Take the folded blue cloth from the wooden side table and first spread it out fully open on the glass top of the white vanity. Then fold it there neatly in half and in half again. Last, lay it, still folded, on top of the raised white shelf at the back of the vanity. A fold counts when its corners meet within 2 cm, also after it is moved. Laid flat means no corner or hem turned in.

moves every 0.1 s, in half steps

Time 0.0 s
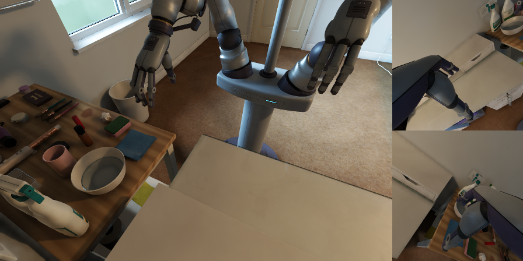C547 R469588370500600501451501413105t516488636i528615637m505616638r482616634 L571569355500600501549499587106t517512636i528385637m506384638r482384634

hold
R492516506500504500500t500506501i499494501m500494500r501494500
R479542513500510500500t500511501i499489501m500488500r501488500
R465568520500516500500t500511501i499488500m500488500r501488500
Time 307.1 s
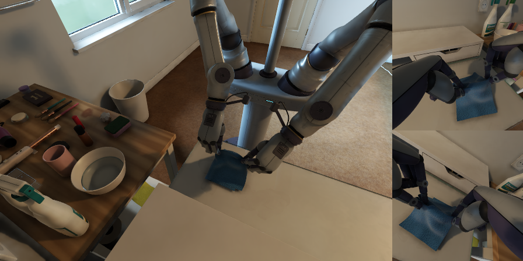C547 R512637352514599501453507412000t517542636i523556637m506533583r489528571 L534638340455583532547492588000t517464637i523447637m505468580r489472571

R536444510m500499496 L537446512502498498500
R541452514504498500500 L543452516t503468487
R551460521506498498500 L551460523504498496500
R559470523506498498500 L559472527506498496500i498529483
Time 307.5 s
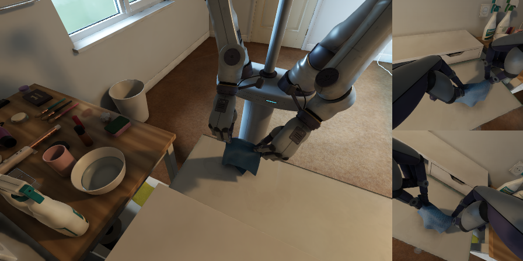C547 R521626355515599503454510412000t517542636i523556637m506533581r489528571 L544627343455583532546490588000t516464637i522448637m505468579r489472570

R561478527506498498500 L563478527504498496500
R563480529506498498500 L565482529504500496500
R558486533506500496500 L558486537506500496500
R556490541506500496500 L556492543508500496500
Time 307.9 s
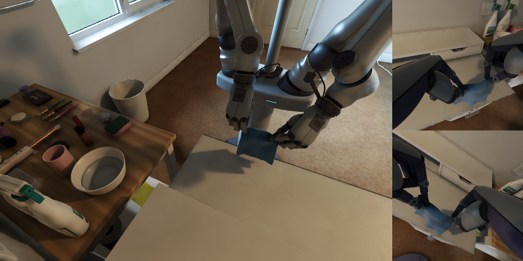C547 R535622362517598507455514412000t517542636i523556637m506533581r489528571 L557622350456583535545486588000t515463637i522448637m505468579r489472570

R546494548506500496500 L548496546506500496500
R540498550506500496500 L542500550506500496500
R530500544506500496500 L532502546506500496500
R524502533506500496500 L524502535506502496500
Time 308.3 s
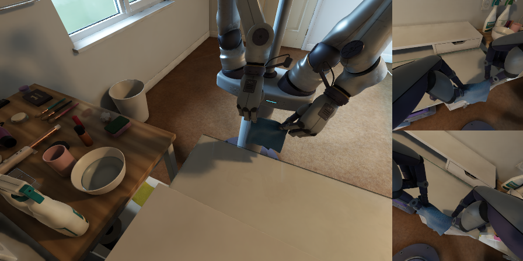C547 R544621372519597511455519413000t517542636i523556637m506533581r489528571 L566622361458582539544481588000t515463637i522448637m505468579r489472570

R513502519 L513502519
hold
hold
L500500500
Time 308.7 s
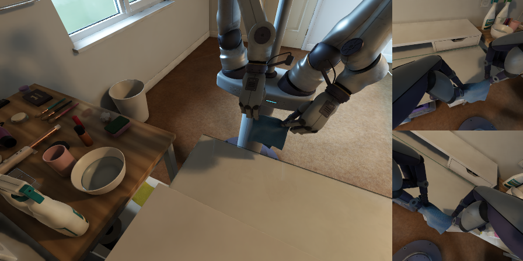C547 R545621375520597513455521413000t517542636i523556637m506533581r489528571 L568622363459582540544479587000t515463637i522448637m505468579r489472570

hold
hold
hold
hold
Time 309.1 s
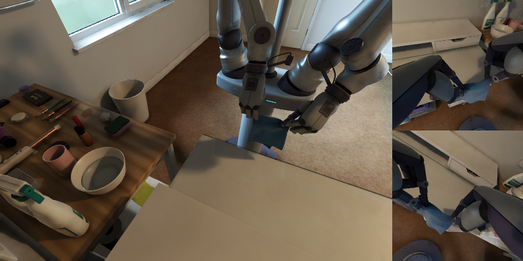C547 R545621375520597513456521413000t517542636i523556637m506533581r489528571 L568622363459582540544479587000t515463637i522448637m506468579r489472570

hold
hold
hold
hold
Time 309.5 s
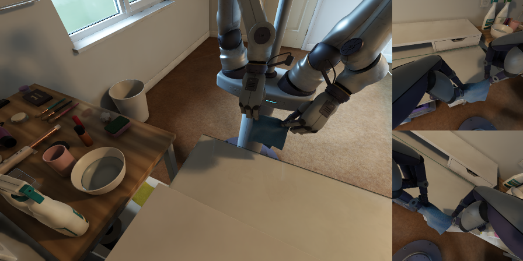C547 R545621375520597513456521413000t517542636i523556637m505533581r489528571 L568622363459582540544479587000t515463637i522448637m506468579r489472570

hold
hold
hold
hold
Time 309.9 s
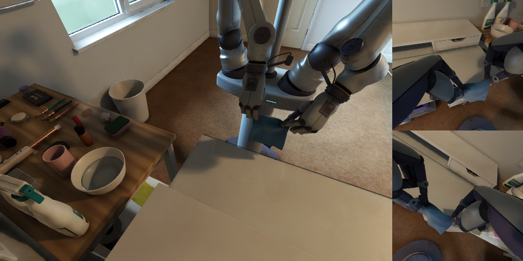C547 R545621375520597513456521413000t517542636i523556637m506533581r489528571 L568622363459582540544479587000t515463637i522448637m506468579r489472570

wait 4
R500500502 L502502502
R505508512 L507508512
R511518523 L511518521
R509532516 L509532516
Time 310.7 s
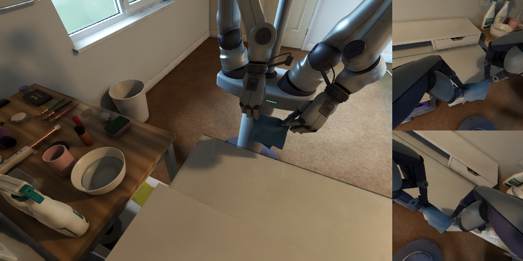C547 R546623377520597513456521413000t517542636i523556637m505533581r489528571 L569624366459582540544479587000t515463637i522448637m505468579r489472570

R502544504 L504544506
R498550496 L498548496
R494546492 L493544488
R487532475498500500500 L485532471498500502500
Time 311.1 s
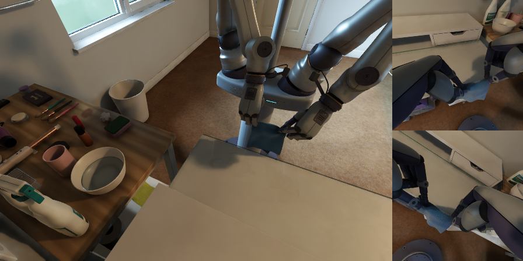C547 R546633377520597513456521413000t517542636i523556637m506533581r489528571 L569633366460582541544479587000t514463637i522448637m506468579r489472570

R478518459496500502500 L480518459496500502500
R474510453496500502500 L476510453494500502500
R474506451496500502500 L475506449496500502500
R475508449496500502500 L475508447496500504500
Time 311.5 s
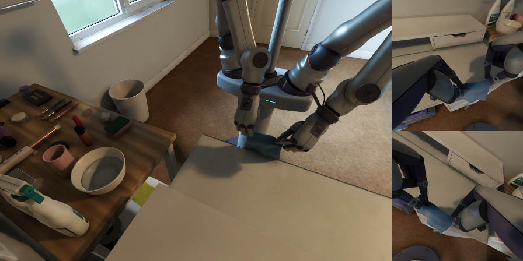C547 R541636367519598511455518412000t517542636i523556637m505533581r489528571 L564637356459583538544482588000t514463637i522448637m505468579r489472570

R473512447494500504500 L475512447494500504500
R471518444494500504500 L473518445494500504500
R471522446494500504500 L473520447494500504500
R473522449492500504500 L475522447492498504500
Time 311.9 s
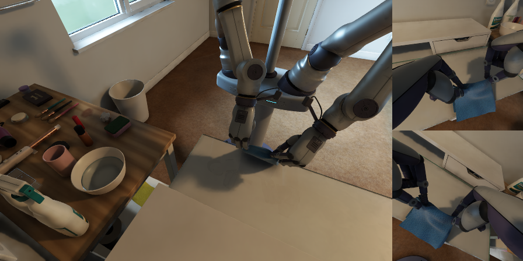C547 R535640355517598507455514412000t517542636i523556637m505533581r489528571 L558641344456583535545486588000t514463637i522448637m505468579r489472570

R473522447492500504500 L473522447492498504500
R473526449492500504500 L475524447494500504500
R474530451494500504500 L477528449494500502500
R476532453494500502500 L476532453494500504500
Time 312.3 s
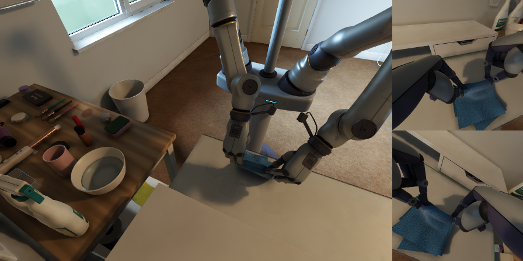C547 R529646344514599502455508411000t517542636i523556637m505533581r489528571 L552646333455584531545491589000t514463637i522448637m506468579r489472570

R478532455492500502500 L478532453494500504500
R476530457492500504500 L478528455494500504500
R478522461 L480522459494498502500
R482516463496500502500 L482518463496498502500
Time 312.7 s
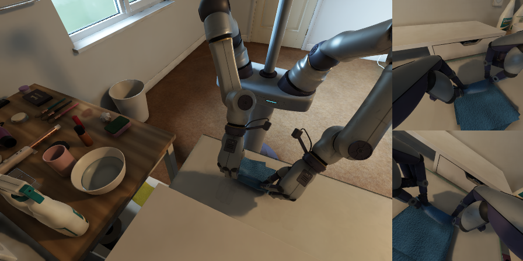C547 R525652334512599498455504411000t517542636i523556637m505533581r489528571 L548653323453584528545496589000t514463637i522448637m506468579r489472570

R484510469 L484510467496500502500
R491504482 L491504480
R496500494
hold
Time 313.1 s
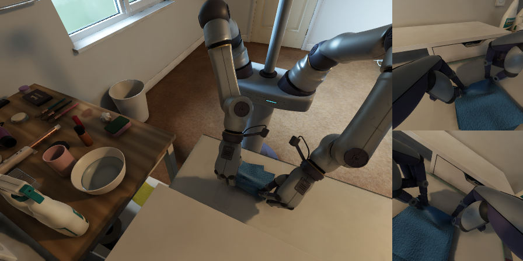C547 R523653330512599497455502411000t517542636i523556637m505533581r489528571 L545655318452584526545498589000t514463637i522448637m506468579r489472570

hold
Lt506470489
L500498500t505479493i499516491m500499504r500500504
Lt503499499i501492501m500498508r500499510
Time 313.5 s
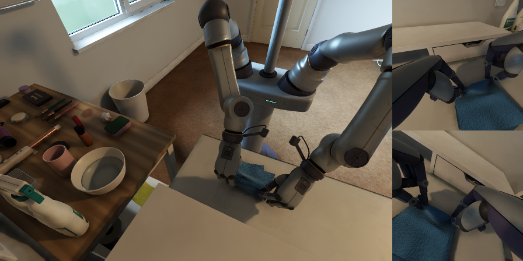C547 R522653330512599497455502411000t517542636i523556637m506533581r489528571 L545654318452584526545498589000t514463637i523447637m505468581r489472573

Lt502513500i502476501m500496516r500499510
Lt502517501i502476501m500497514r500498510
Lt501513501i502481500m500497511r500498509
Li501493500
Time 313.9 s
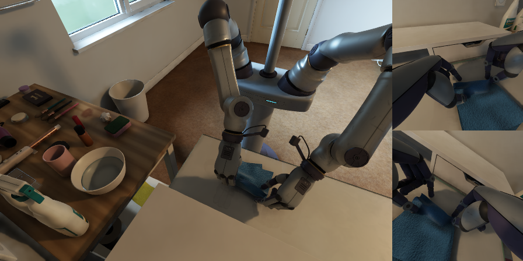C547 R522653330512599497455502411000t517542636i523556637m505533581r489528571 L545654318452584526545498589018t517477637i525421638m506464597r489470586

Lt500500499
Li500501500
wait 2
L500498500
L500498498t500500501
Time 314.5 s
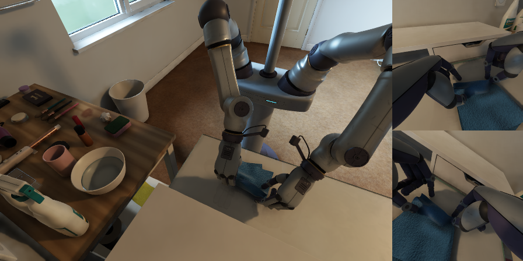C547 R522653330512599497455502411000t517542636i523556637m506533581r489528571 L545654318452584526545498589018t517477636i525421638m506463599r489470588

L498496496
L498496496
L496494496
L496494494
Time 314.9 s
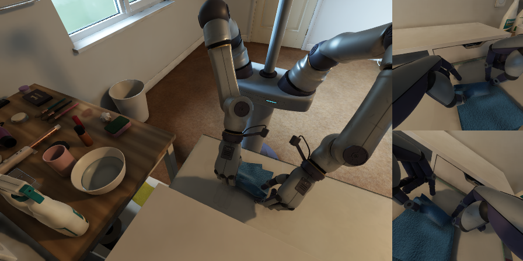C547 R522653330512599497455502411000t517542636i523556637m505533581r489528571 L545653317452584526545498589018t517477637i525421638m505463599r489470588

L498492494
L500490496
L502480498
L506470498
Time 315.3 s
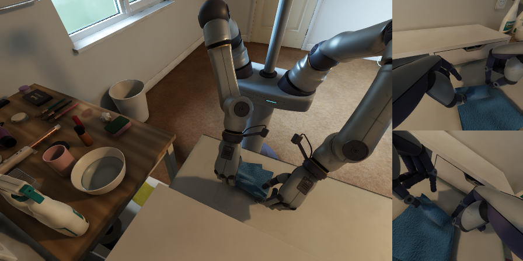C547 R522653330512599497455502411000t517542636i523556637m505533581r489528571 L545649317452584526545498589018t517477637i525421638m506463599r489470588

L510464503
L513462511
L519472529502500498500
L524484545504500498500
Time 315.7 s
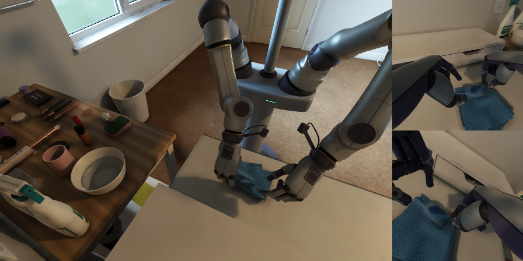C547 R522653330512599497455502411000t517542636i523556637m506533581r489528571 L548642321453584527545497589018t517477637i525421638m506463599r489470588

L527494555506500496500
L527498557506500496500
L525500557506500498500
L523502557506500498500
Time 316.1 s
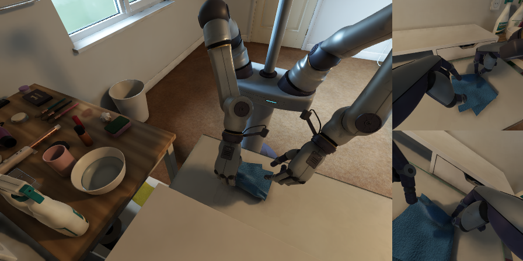C547 R522653330512599497455502411000t517542636i523556637m505533581r489528571 L554642333454584530544493589018t517477637i525421638m505463599r489470588

L519506557506502498500
L515510555504502498500
L509516551504500496500
L504518548506500496500
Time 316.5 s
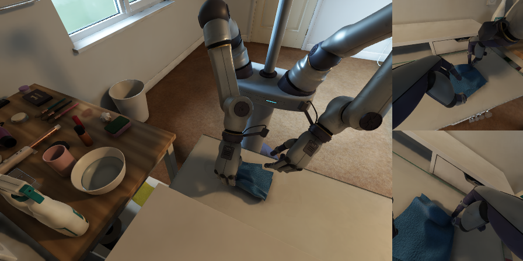C547 R522653330512599497455502411000t517542636i523556637m506533581r489528571 L557644345456584533544488589018t517477637i525421638m505463599r489470588

L502518542
L502514532504500500500
L501508518
hold
